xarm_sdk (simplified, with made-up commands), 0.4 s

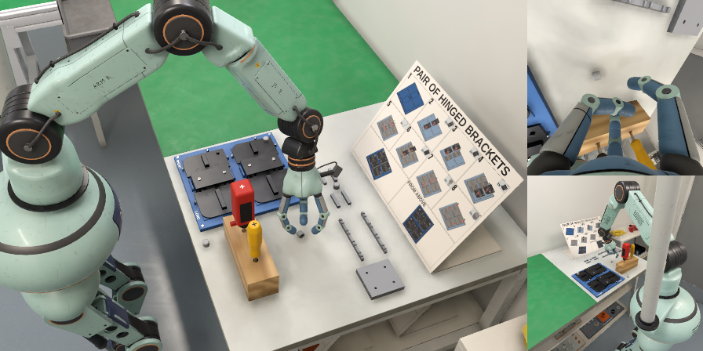R 485 -216 863, -8 -37 -92, -40 -83 37, 36, tips 0 22 119, 25 15 147, -25 14 147. Base. Camera 116 -942 1927, 23 63 -74, 93 -36 -1
arm.set_servo_cartesian([485.4, -215.6, 863.0, 157.9, -4.7, -23.9])
arm.set_gripper_position(218)
arm.move_thumb(0.0, 21.5, 119.0)
arm.move_index(24.8, 14.5, 146.7)
arm.move_middle(-24.7, 13.9, 146.9)
base.move(0.0, 0.0, 0.0)

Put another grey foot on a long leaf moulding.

arm.set_servo_cartesian([481.7, -193.0, 859.2, 148.8, -2.5, 2.3])
arm.set_gripper_position(219)
arm.move_thumb(0.0, 21.5, 118.2)
arm.move_index(25.0, 14.7, 147.4)
arm.move_middle(-25.0, 14.0, 147.2)
base.move(0.0, 0.1, 0.0)
